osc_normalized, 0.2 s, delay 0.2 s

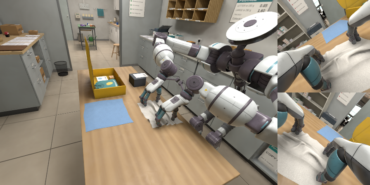R 727 -86 20, 1 0 -100, 100 7 1, 78, tips 21 7 153, 30 105 155, 6 105 155. L 729 101 20, 2 0 -100, -100 -3 -2, 77, tips 21 -7 153, 30 -105 154, 6 -105 154. Base. Camera 1122 535 525, -37 -77 -52, -92 39 7

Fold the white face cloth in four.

[0.016, 0.003, -0.001, 0.000, 0.000, 0.000, -0.62, 0.003, -0.023, -0.004, 0.000, 0.027, 0.000, 0.000, 0.035, 0.000, 0.015, 0.001, -0.001, 0.000, 0.000, 0.000, -0.50, 0.004, 0.012, 0.000, 0.000, -0.016, 0.000, 0.000, -0.019, 0.000, 0.000, 0.000, 0.000]
